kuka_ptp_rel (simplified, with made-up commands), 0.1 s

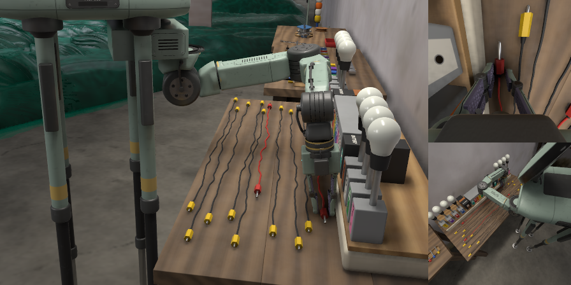R joints 11 102 91 105 -92 -86 -2, 475 -458 21, 14 -6 -99, -91 40 -15, 23. Torso joints 591. Base. Camera -55 -1389 588, 25 90 -37, 97 -26 2

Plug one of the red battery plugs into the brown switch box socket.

PTP_REL {A1 0.01, A2 0.03, A3 0.08, A4 0.19, A5 0.23, A6 0.07, A7 -0.22}
